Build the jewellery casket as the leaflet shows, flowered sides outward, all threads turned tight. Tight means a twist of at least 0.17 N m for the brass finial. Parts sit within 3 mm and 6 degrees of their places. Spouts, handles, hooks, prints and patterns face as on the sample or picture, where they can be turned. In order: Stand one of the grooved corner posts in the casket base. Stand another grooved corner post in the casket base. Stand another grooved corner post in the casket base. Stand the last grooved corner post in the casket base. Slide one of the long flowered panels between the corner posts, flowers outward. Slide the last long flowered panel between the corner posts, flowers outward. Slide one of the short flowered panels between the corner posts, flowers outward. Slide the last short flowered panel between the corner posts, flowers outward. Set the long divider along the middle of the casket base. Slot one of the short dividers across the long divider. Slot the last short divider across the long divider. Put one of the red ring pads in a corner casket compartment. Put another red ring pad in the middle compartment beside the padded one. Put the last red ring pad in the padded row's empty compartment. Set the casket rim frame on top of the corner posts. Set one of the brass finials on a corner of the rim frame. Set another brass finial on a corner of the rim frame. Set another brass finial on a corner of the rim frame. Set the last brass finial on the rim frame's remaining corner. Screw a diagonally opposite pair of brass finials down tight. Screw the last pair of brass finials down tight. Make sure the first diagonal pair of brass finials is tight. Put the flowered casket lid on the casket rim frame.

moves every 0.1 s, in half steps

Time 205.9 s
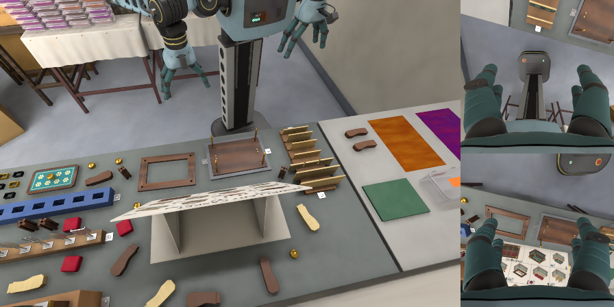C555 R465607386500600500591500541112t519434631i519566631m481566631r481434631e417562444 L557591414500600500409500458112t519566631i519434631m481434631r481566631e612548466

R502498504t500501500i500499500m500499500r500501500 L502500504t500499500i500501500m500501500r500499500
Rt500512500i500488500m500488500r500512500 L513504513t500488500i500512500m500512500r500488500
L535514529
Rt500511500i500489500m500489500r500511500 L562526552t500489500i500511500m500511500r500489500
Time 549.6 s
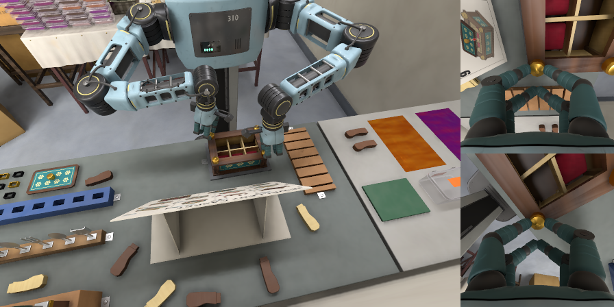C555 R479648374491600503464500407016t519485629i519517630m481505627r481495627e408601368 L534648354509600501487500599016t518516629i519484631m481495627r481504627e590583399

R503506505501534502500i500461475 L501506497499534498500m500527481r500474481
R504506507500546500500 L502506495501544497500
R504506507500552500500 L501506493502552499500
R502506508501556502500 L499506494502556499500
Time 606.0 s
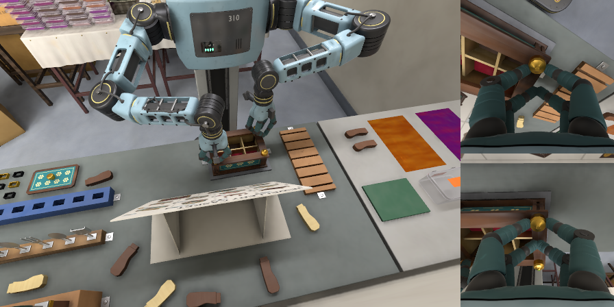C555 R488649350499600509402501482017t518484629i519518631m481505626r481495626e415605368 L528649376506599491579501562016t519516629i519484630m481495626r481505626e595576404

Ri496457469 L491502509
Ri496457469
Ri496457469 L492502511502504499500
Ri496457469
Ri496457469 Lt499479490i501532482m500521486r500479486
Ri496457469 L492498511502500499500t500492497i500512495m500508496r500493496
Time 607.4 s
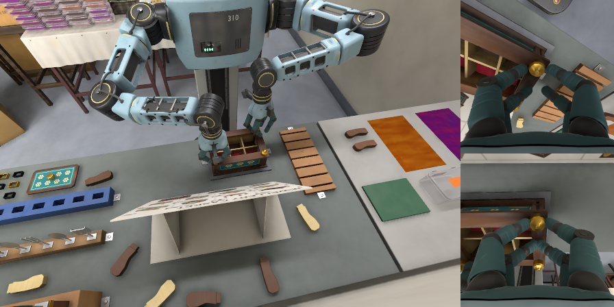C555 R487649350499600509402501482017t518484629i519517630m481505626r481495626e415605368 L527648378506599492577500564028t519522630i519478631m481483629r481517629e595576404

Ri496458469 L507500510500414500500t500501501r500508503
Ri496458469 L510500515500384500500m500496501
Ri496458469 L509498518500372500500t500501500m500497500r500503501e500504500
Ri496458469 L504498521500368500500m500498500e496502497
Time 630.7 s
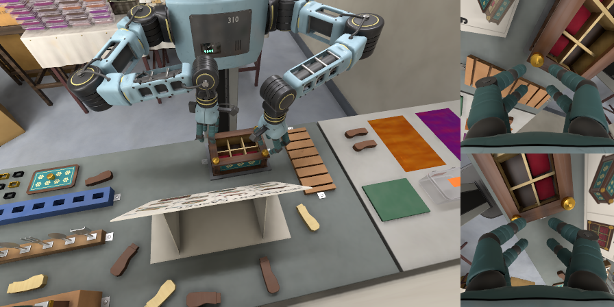C555 R482636363495600495497495400031t519477631i519524631m481523631r481477631e410593366 L534642357507600507433500574031t519524631i519477631m481477631r481523631e590576400

R485504537503382510500
R486508534503392510500
R488514530504406509500
R491522522504434507500
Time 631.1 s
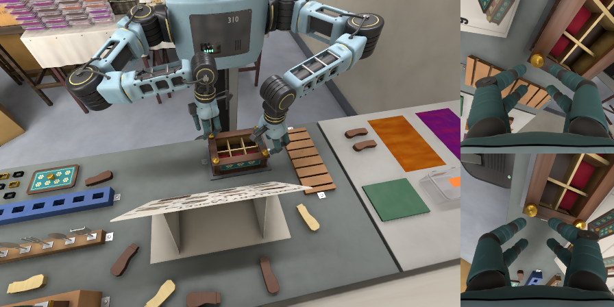C555 R480638368493600493556498417031t519477631i519524631m481523631r481477631e408593366 L534642357507600506433500574031t519524631i519477631m481477631r481523631e590576400

R494530514503460505500
R497524508501480502500
hold
R501504502500498500500
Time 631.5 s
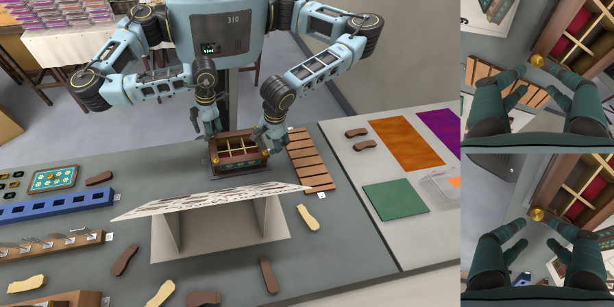C555 R480642369493600493566500425031t519477631i519524631m481523631r481477631e408594367 L534642357507600506433500574031t519524631i519477631m481477631r481523631e590576400

hold
hold
R499512503500498500500 L499512503500498500500
R501524502 L500526504500496500500
R500530500500496500500 L500532504
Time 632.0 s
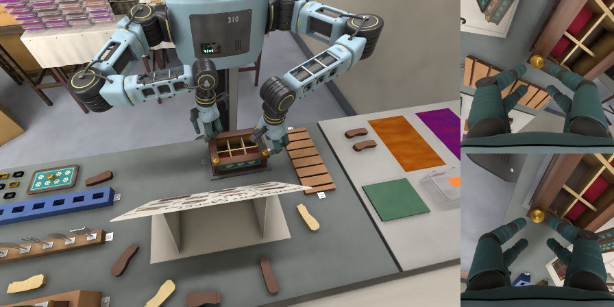C555 R480644369493600493567500425031t519477631i519524631m481523631r481477631e408595367 L534644357507600507433500574031t519524631i519477631m481477631r481523631e590577400

R500528500 L501530502
R499522503 L501522502
R499516503t500506499i500495500m500495500r500504500 L499514503t500496500i500504500m500505500r500496500
L499508503
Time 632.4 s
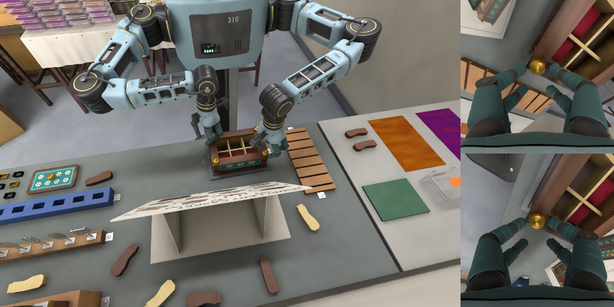C555 R480648369493599493568500426029t519478631i519523631m481523631r481477631e408597367 L534648357507600507432500573030t519523631i519477631m481477631r481522631e589579399

Rt500506500i500495500 Lt500496500i500504500m500505500r500496500
R501500502500502500500t500499500i500495500m500496500r500504500 L501500502t500496500i500504500m500504500r500496500
Rt500501500i500499500m500499500r500500501 Lt500498500i500499500m500501500r500499500
R501502502t500504499i500494498m500495499r500504499 L501500502t500498499i500504499m500505498r500496499
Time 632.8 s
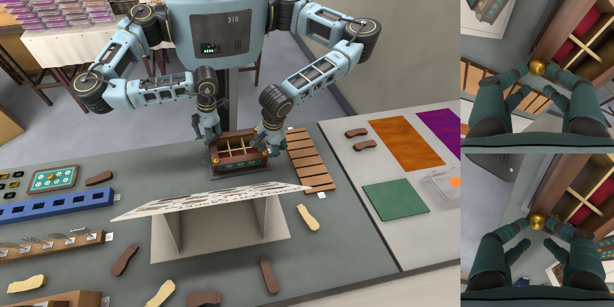C555 R480649369493600493567500426022t519480631i519519632m481518631r481482631e408597367 L534649357507600507432500573023t519519631i519480631m481483631r481518631e589579399

Rt500508497i500490496m500491497r500509497 L501502502t500495498i500510497m500509497r500492497
R499504503t500510496i500487495m500488495r500512495 L501504502t500493498i500513496m500512496r500489496
R499506503t500509497r500509497 L501506502t500493498
Rt500509497i500487495m500494498 Lt500492498i500512496m500506498r500494498
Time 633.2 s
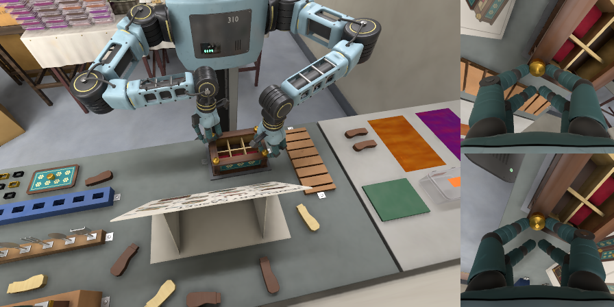C555 R480649369493600493567500426020t519482630i519518631m481507627r481491627e408598368 L534649357507600507432500573020t519518630i519482630m481493628r481509627e589579399

Rm500498500
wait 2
Rt500516494i500476490m500489494r500512494 Lt500485494i500523490m500512493r500488494
R501506502t500525488i500463479m500476484r500524484 L500506500t500476488i500536479m500524483r500476484
R501506502500502500500t500529485i500459474m500473480r500528480 L500506500499502498500t500472485i500541474m500528479r500472480
Rt500529484i500458473m500473480 Li500541474r500472480
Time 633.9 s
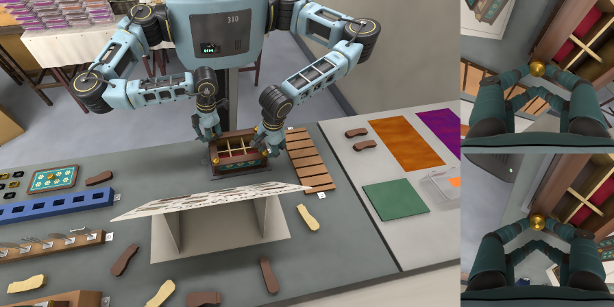C555 R480649369493600493567499425018t519483630i519518630m481504626r481494626e407598368 L534649357507600506432500574018t519517630i519483630m481496626r481505626e589579399

hold
R501504502499502503500e504492496 L500506500502502499500i500541473
R501504502499504503500e507496496 L500506500502504499500m500528480
R501504502501508502500e504500498 L502504499502508499500
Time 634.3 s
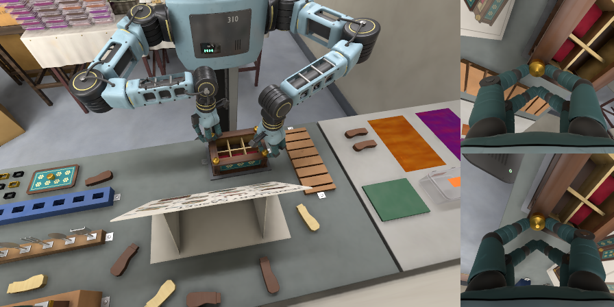C555 R480649369493600493566499425018t518484630i519518630m481504626r481494626e407597367 L534649357508600506433501575018t519516629i519483630m481496626r481505626e589579399

R499506503501512502500e502504499 L502506499500512500500
R499506503501518502500 L502506499500516500500
R497504504501522502500 L502504499500520500500
R497504504501524502500 L503504496502524499500
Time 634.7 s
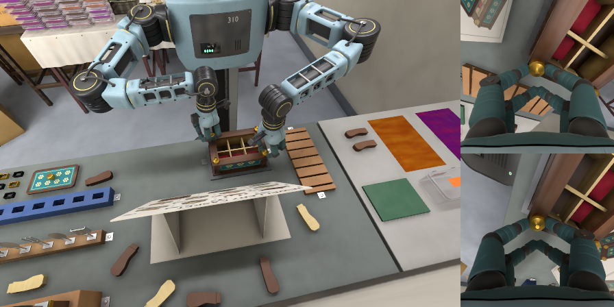C555 R480649370493600494559499419017t518483630i519517630m481504626r481494626e407597367 L534649357508600505439501580017t519516629i519483630m481496627r481505626e589580399

R497504504501526502500 L503504496502526499500
R497504504501526502500 L503504496502528499500
R497504504501528502500 L503504496500528500500
R496504504502528504500 L503504496500526500500
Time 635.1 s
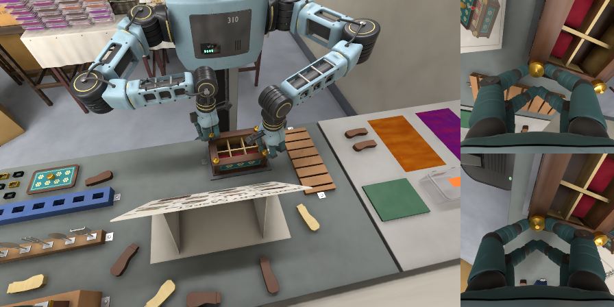C555 R479649370493600495547499412017t518483630i519517630m481504626r481494626e407598368 L534649356508600505452500588017t520515629i519482630m481496627r481505626e589580399

L504504498499518498500t498475488i500541472
R496504502500512504500
hold
L502502499499504498500
